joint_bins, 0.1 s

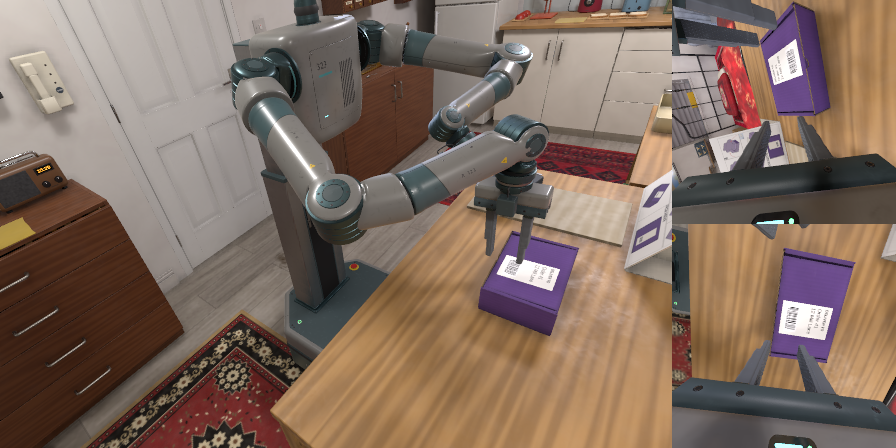R joints 68 27 -66 90 68 -101 -37, 668 -151 946, 4 0 -100, 100 4 4, 50. L joints 78 23 -103 122 22 -89 11, 633 23 964, 76 -8 -64, -64 6 -77, 50. Torso joints 766. Base. Camera 805 -793 1488, -57 59 -58, 77 62 -13

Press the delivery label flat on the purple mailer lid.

129 135 131 131 131 127 124 100 128 128 128 128 128 128 128 100 128 128 128 128
